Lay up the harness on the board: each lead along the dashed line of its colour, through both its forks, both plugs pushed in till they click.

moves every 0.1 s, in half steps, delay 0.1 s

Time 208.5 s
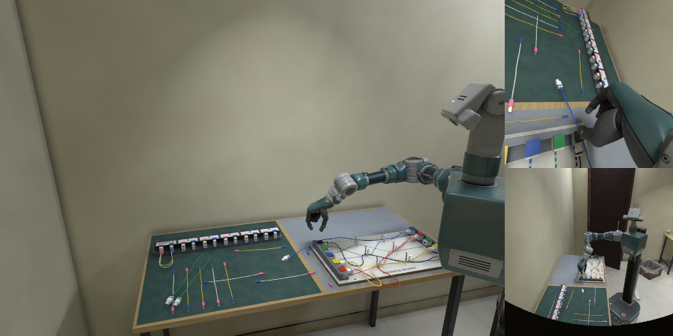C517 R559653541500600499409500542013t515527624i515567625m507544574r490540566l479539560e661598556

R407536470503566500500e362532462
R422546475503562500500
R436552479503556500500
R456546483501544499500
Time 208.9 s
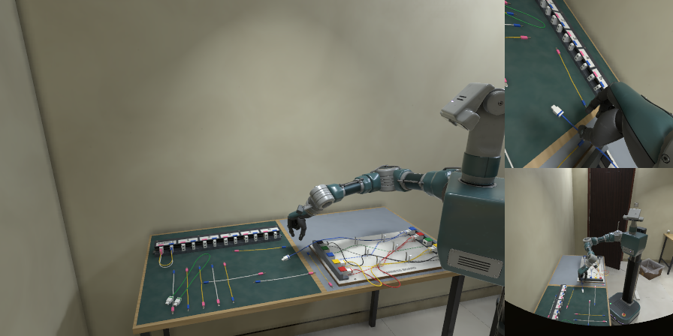C517 R539659535500600500437500577013t515527624i515567625m507544574r490540566l479539560e633605549

R471532488500530500500
R488516495
R497506497501504501500
hold
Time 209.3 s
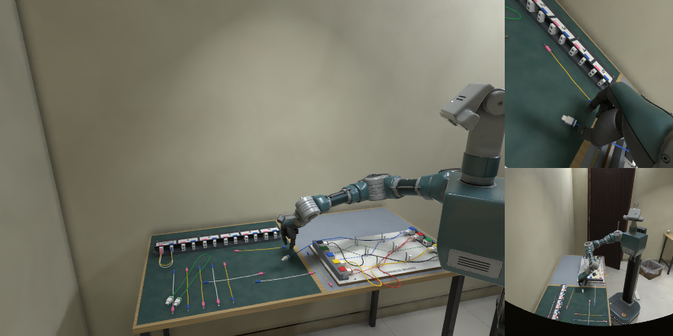C517 R532666533500600499456500590013t515527624i515567625m507544574r490540566l479539560e622610542

hold
hold
R496502496503500495500
R492504494506500489500
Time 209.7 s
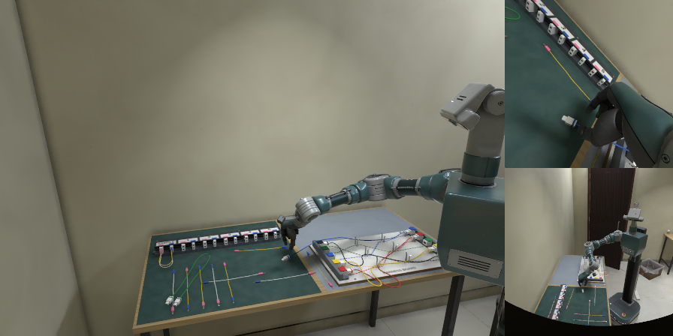C517 R533666533500600500456500590013t515527624i515567625m507544574r490540566l479539560e622610542

R486512491510500481500
R484518491513500475500
R488532492511502477500
R496542496508502485500e469508471
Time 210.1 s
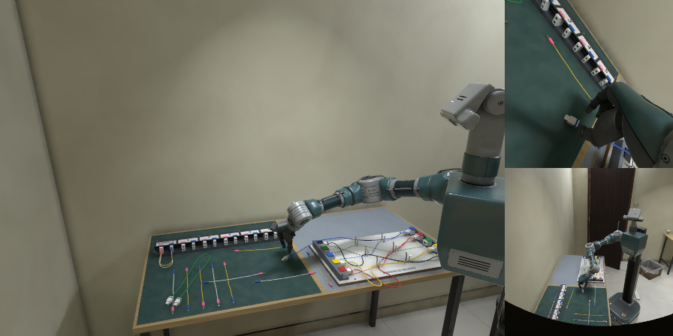C517 R530670532514599507456500590013t515527624i515567625m507544574r490540566l479539560e614610537

R504544499
R507534502501500499500
R506524500
R503516497
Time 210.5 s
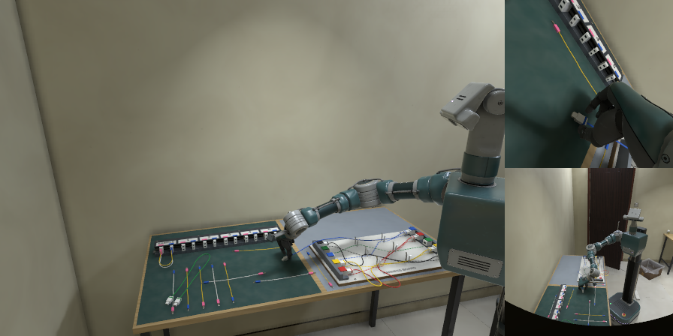C517 R531678533519598509457500590013t515527624i515567625m507544574r490540566l479539560e610612534

R502508496
hold
hold
Rt500504500i500495500
hold
